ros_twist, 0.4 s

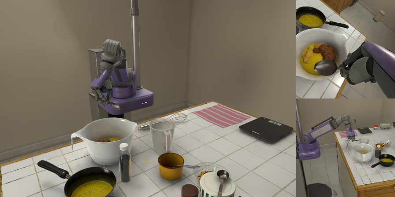R 475 -287 203, 12 22 -97, 9 -97 -21, 0, tips 15 45 121, 24 52 120, 6 52 122, -8 29 64, -17 31 57. Camera 1303 -621 537, -78 52 -35, 55 83 -1

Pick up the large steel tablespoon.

twist: {linear: {x: -0.128, y: -0.201, z: -0.039}, angular: {x: 0.00, y: -0.06, z: -0.57}}
gripper: {position: 0.000}
thumb: {thumb_x: 0.000, thumb_y: 0.000, thumb_z: 0.000}
index: {index_x: 0.000, index_y: 0.000, index_z: 0.000}
middle: {middle_x: 0.000, middle_y: 0.000, middle_z: 0.000}
ring: {ring_x: 0.000, ring_y: 0.000, ring_z: 0.000}
little: {little_x: 0.000, little_y: 0.000, little_z: 0.000}
